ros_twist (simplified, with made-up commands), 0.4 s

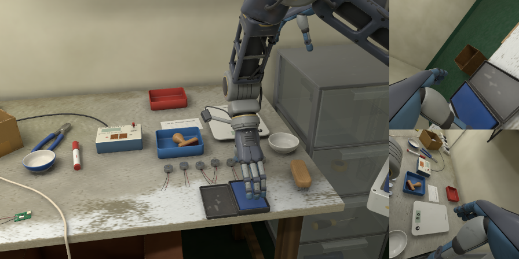R 591 -15 296, 0 0 -100, 100 0 0, 81, tips 13 -10 103, 18 89 104, 3 90 105, -11 90 102. L 553 264 57, 0 0 -100, 70 -71 0, 81, tips 12 31 90, 18 -110 91, 3 -110 91, -11 -109 90. Camera 218 869 574, 54 -69 -49, -80 -60 -2

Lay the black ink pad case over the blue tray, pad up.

right_twist: {linear: {x: 0.000, y: 0.000, z: 0.000}, angular: {x: 0.00, y: 0.00, z: 0.00}}
right_gripper: {position: 0.081}
right_thumb: {thumb_x: 0.000, thumb_y: 0.000, thumb_z: 0.000}
right_index: {index_x: 0.000, index_y: 0.000, index_z: 0.000}
right_middle: {middle_x: 0.000, middle_y: 0.000, middle_z: 0.000}
right_ring: {ring_x: 0.000, ring_y: 0.000, ring_z: 0.000}
left_twist: {linear: {x: 0.000, y: 0.000, z: -0.044}, angular: {x: 0.00, y: 0.00, z: 0.00}}
left_gripper: {position: 0.081}
left_thumb: {thumb_x: 0.001, thumb_y: -0.009, thumb_z: 0.005}
left_index: {index_x: 0.000, index_y: 0.011, index_z: 0.005}
left_middle: {middle_x: 0.000, middle_y: 0.005, middle_z: 0.002}
left_ring: {ring_x: 0.000, ring_y: 0.006, ring_z: 0.005}
